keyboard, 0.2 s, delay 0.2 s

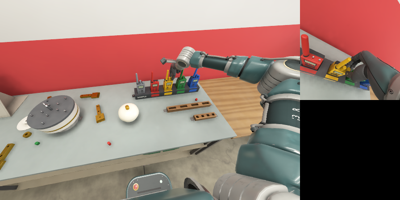R 153 428 556, 0 100 0, 0 0 100, 5, tips 15 36 124, 25 57 126, 6 55 125, -10 43 56, -22 42 51. Base. Head -9 50. Camera 1377, 0 77 64, 100 0 0

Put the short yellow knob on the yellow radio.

> x5
